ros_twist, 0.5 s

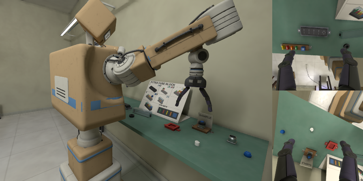R 343 -400 999, 0 0 -100, -26 96 0, 126, tips 0 -74 146, 0 74 147. L 455 280 1027, 0 0 -100, 0 -100 0, 126, tips 0 75 146, 0 -74 147. Base. Camera -266 -600 1168, 71 68 -17, 70 -72 2

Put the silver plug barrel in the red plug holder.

right_twist: {linear: {x: 0.000, y: -0.001, z: 0.000}, angular: {x: 0.00, y: 0.00, z: 0.00}}
right_gripper: {position: 0.126}
right_thumb: {thumb_x: 0.000, thumb_y: 0.000, thumb_z: 0.000}
right_index: {index_x: 0.000, index_y: 0.000, index_z: 0.000}
left_twist: {linear: {x: 0.000, y: 0.000, z: 0.001}, angular: {x: 0.00, y: 0.00, z: 0.00}}
left_gripper: {position: 0.126}
left_thumb: {thumb_x: 0.000, thumb_y: 0.000, thumb_z: 0.000}
left_index: {index_x: 0.000, index_y: 0.000, index_z: 0.000}
cmd_vel: {linear: {x: 0.116, y: -0.054}, angular: {z: -0.065}}
